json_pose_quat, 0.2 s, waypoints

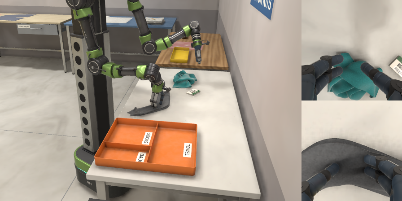R 493 -58 22, -1 0 -100, 8 -100 0, 42, tips 0 -30 145, 12 29 146, -12 29 147. L 476 454 160, 14 10 -99, 55 -84 0, 29, tips 0 24 146, 12 -23 147, -12 -22 147. Base. Camera 1372 -1285 762, -55 72 -43, 80 61 0
{"right": {"position": [0.493, -0.058, 0.022], "rotation": [0.000, 0.999, 0.039, -0.005], "gripper": 0.042, "thumb": [0.000, -0.030, 0.145], "index": [0.012, 0.029, 0.146], "middle": [-0.012, 0.029, 0.147]}, "left": {"position": [0.476, 0.454, 0.160], "rotation": [0.026, -0.955, -0.285, -0.082], "gripper": 0.029, "thumb": [0.000, 0.024, 0.146], "index": [0.012, -0.023, 0.147], "middle": [-0.012, -0.022, 0.147]}, "base": [0.000, 0.000, 0.000]}

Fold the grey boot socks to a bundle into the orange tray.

{"right": {"position": [0.492, -0.059, 0.015], "rotation": [0.000, 0.999, 0.039, -0.004], "gripper": 0.041, "thumb": [0.000, -0.028, 0.145], "index": [0.012, 0.027, 0.146], "middle": [-0.012, 0.027, 0.147]}, "left": {"position": [0.475, 0.453, 0.160], "gripper": 0.030, "middle": [-0.012, -0.023, 0.147]}}
